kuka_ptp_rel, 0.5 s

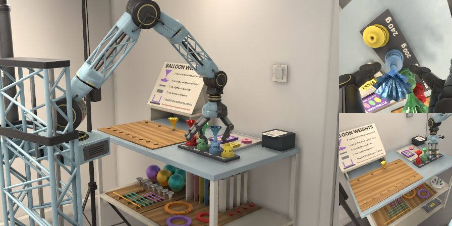R joints 53 34 24 104 -18 46 -150, 595 -374 78, 0 0 -100, -64 77 0, 65, tips 0 -46 170, 30 124 157, 0 42 171, -30 124 157. Torso joints 451. Camera -1037 -1296 584, 79 57 -20, 58 -81 -1

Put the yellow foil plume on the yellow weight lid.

PTP_REL {A1 0.51, A2 -1.39, A3 0.65, A4 -0.62, A5 0.79, A6 1.94, A7 -0.64}
GRIP(63.6)
SET_thumb({thumb_x 0.0, thumb_y -1.1, thumb_z 0.9})
SET_ring({ring_x 0.0, ring_y 0.7, ring_z -1.3})
